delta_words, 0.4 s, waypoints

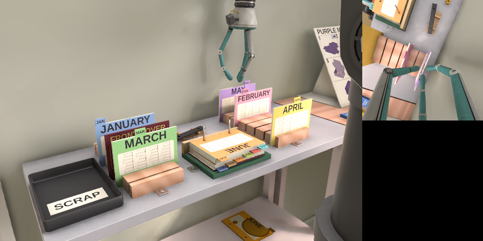R 166 220 960, -8 100 -2, -41 -1 91, 21, tips 0 -17 200, 15 9 200, -14 8 199. Base. Camera 1144, -1 35 94, 100 2 0

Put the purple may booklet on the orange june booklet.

R right 7 down 3 away 16 tipaway 1 ccw 8 tipright 4 close 1t500500500i500500500m500500500
